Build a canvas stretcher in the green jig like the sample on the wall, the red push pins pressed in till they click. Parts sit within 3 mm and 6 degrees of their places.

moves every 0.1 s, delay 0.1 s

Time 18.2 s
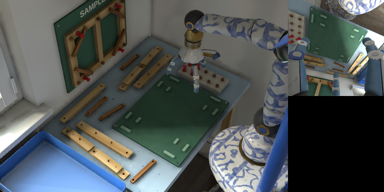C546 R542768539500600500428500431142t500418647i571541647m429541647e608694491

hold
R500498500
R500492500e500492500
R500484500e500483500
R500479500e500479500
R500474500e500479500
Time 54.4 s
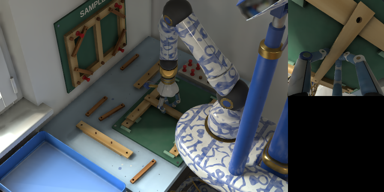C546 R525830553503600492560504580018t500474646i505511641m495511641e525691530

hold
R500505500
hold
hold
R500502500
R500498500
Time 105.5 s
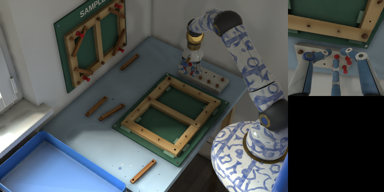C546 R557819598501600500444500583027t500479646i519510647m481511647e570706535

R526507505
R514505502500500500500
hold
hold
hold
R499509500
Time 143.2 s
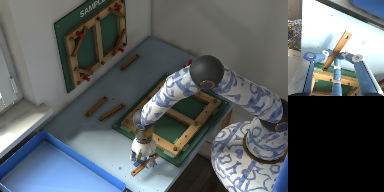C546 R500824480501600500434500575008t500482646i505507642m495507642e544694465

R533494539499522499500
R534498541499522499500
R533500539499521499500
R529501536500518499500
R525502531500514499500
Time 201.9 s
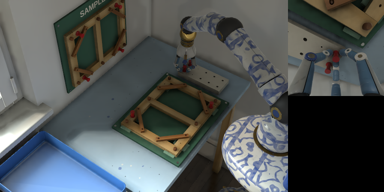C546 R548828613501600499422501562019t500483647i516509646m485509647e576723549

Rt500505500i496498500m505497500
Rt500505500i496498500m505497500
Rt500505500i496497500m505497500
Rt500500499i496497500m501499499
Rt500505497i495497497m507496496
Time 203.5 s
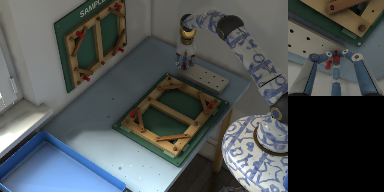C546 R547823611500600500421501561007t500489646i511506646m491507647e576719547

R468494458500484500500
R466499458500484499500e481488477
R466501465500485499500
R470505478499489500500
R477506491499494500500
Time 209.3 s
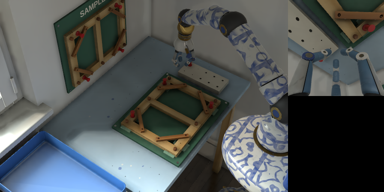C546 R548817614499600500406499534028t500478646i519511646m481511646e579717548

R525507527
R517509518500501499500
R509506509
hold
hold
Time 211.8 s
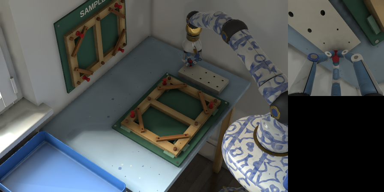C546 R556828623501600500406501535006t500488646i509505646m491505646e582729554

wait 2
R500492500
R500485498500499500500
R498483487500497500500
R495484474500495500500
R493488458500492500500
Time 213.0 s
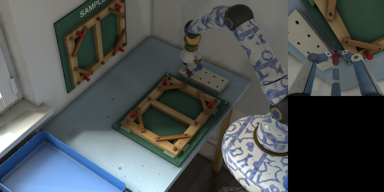C546 R550819588501600501400501509006t500488645i509505646m491505646e579698534

R490498437499483499500m526485480
R490499437499482499500
R490498436499482499500t500519489i478487483m524486483
R491498437499483500500t500520488i476486481m525485481
R491498437499483500500t500521487i475485480m526484480
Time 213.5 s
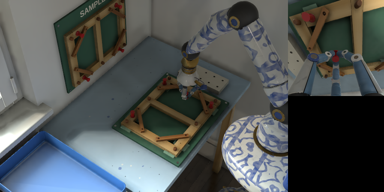C546 R545818556501600501402501479006t500488645i509505645m491505646e577688521

R490498437499483500500t500519489i477487483m524486482
R490498437499484499500t500517490i480488485m521487485
R491499438499486499500t500516491i481489486m520488486
R492501444499488500500t500518490i478487484m523487484
R493504452499490500500t500520488i476486481m525485481
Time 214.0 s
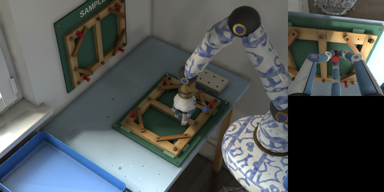C546 R538817518501600501415501448006t500488645i509505645m490505646e573682502

R495511464499493500500t500519489i477487483m524486483
R497516478499496500500t500515492i482489488m519489487
R498511490
hold
hold
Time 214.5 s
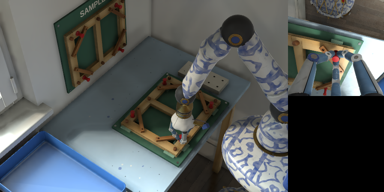C546 R536822504501600500420501440006t500488646i509505646m491505646e568684497

hold
hold
hold
R500504500501500500500
R499507500
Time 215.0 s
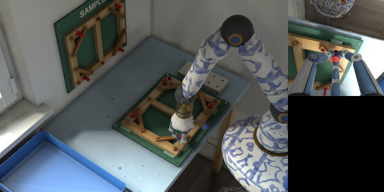C546 R536823504501600501420501440006t500488646i509505646m491505646e567685497

R499506500
R500505501
R500505500
R500506500t500518490i479488485m521487485
R500508501t500520488i477487482m523485482
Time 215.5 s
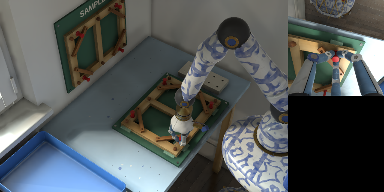C546 R536825504501600501420501440006t500488646i509505646m491505646e565686497

R500510501t500522487i474485480m526484480
R500512501t500521487m527485479
R500512500i474485480
R500513500
R500514500500500499500
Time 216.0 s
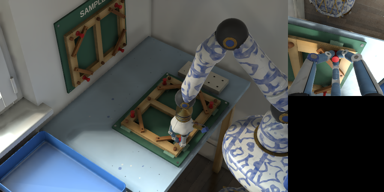C546 R536826504500600501420501440006t500488646i509504645m491504645e564687497

R500514501
R500513501
R500509501
R500504501
R500501500
R500498500
hold
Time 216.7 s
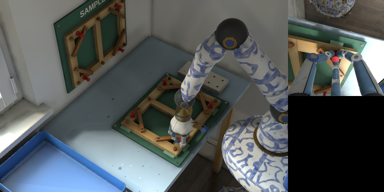C546 R536826504501600501420501440006t500488645i509505645m491505645e564687497

Rt500516491i480489486m520488486
Rt500517491i479488485m522488485
Rt500515492i482490487m519489487
hold
R500500500
R500501500t500512494i486492491m515492491
Rt500504498i495497497m505497497
Rt500499500i501500500m499500500
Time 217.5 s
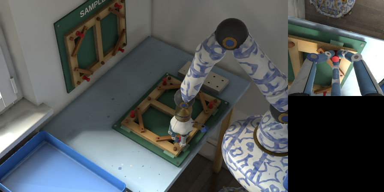C546 R536826504501600501420501440009t500486646i511505646m489506646e564687497

Rt500499500i501501500m499501500
Rt500498500i501501500m499501500
Rt500498500i502501500m498501500
Rt500494500i506503500m494504500
Rt500490500i510506500m490506500
Rt500492500
Ri506504501
Rm498502501
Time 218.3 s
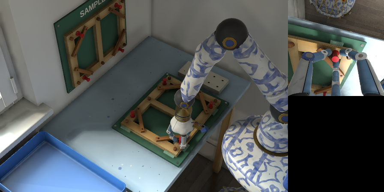C546 R536826504501600501420501440030t500476646i520511646m480511646e564687497

hold
R500498500
R500486500
R501472500t500497501i503502500m497501500
R501466500t500491501i508505500m492504500
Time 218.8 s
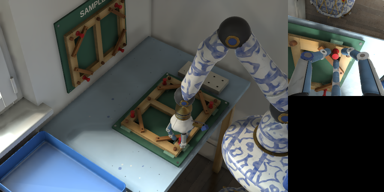C546 R536820504501600501420501440033t500475646i522512647m479513647e569683496

R500467500t500489500i510506500m490505500
R500463500t500491500
R500460500
R500464500
R500473500m499501500
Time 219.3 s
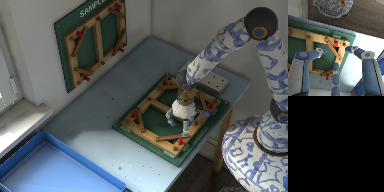C546 R536800504501600501420501440056t500464647i531518647m469518647e586673492

R500485500
hold
hold
hold
hold
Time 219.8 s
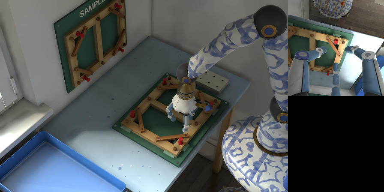C546 R536796504501600501420501440056t500464647i532518647m469518647e588672492

hold
hold
hold
hold
hold
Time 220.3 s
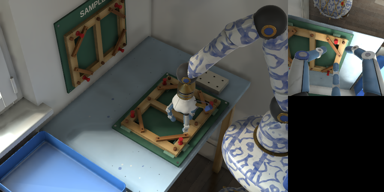C546 R536796504501600501420501440056t500464647i532518647m469518647e588672492

hold
hold
hold
hold
hold
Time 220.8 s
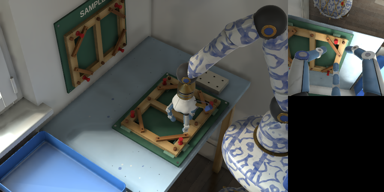C546 R536796504501600501420501440056t500464647i532518647m469518647e588672492

done
